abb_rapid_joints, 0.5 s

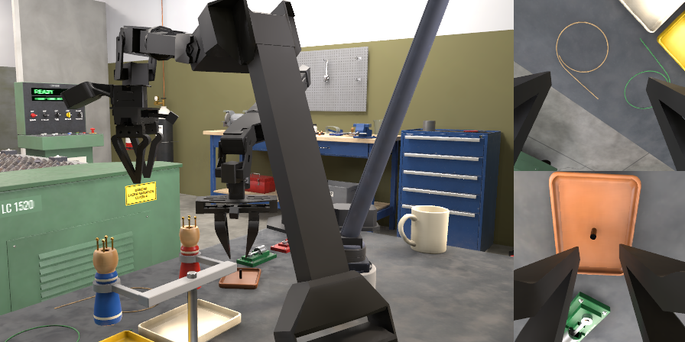R joints 72 25 89 1 68 158, 198 -42 55, -2 -2 -100, 100 7 -2, 27. L joints 54 23 58 -1 99 58, 338 95 221, 0 2 -100, -7 100 2, 66. Camera 104 836 327, 7 -99 -13, -100 -7 0
T_ROB_R: MoveAbsJ [71.9,24.5,88.6,0.6,68.1,157.6], vmax, fine, tool0;
T_ROB_R: g_MoveTo 27.4;
T_ROB_L: MoveAbsJ [53.8,23.2,58.3,-0.8,99.3,57.7], vmax, fine, tool0;
T_ROB_L: g_MoveTo 66.0;

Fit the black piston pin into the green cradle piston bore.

T_ROB_R: MoveAbsJ [72.1,24.7,89.2,0.5,67.0,158.0], vmax, fine, tool0;
T_ROB_R: g_MoveTo 16.4;
